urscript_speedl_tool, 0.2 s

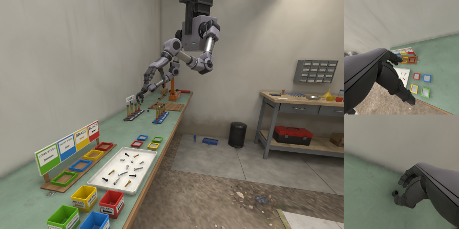R -347 429 1774, 0 100 0, -85 0 53, 35, tips 15 22 125, 23 72 126, 5 72 125, -11 40 65, -27 38 59. L -93 111 947, 0 100 0, 88 0 48, 96, tips 15 12 123, 26 -105 124, 5 -106 125, -16 -106 122, -40 -102 103. Base. Camera 464, 1 31 95, 100 -2 0

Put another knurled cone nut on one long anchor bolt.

speedl(in_tool([0.003, -0.004, 0.065, 0.00, 0.00, 0.00]), a=5) # right
rq_move(195) # right
set_thumb([0.000, 0.037, 0.001]) # right
set_index([-0.003, -0.041, 0.000]) # right
set_middle([0.000, -0.032, -0.001]) # right
set_ring([0.000, 0.000, 0.000]) # right
set_little([0.000, 0.000, 0.000]) # right
speedl(in_tool([0.000, 0.000, 0.000, 0.00, 0.00, 0.00]), a=5) # left
rq_move(0) # left
set_thumb([0.000, 0.000, 0.000]) # left
set_index([0.000, 0.000, 0.000]) # left
set_middle([0.000, 0.000, 0.000]) # left
set_ring([0.000, 0.000, 0.000]) # left
set_little([0.000, 0.000, 0.000]) # left
set_base([0.000, 0.000, 0.00])
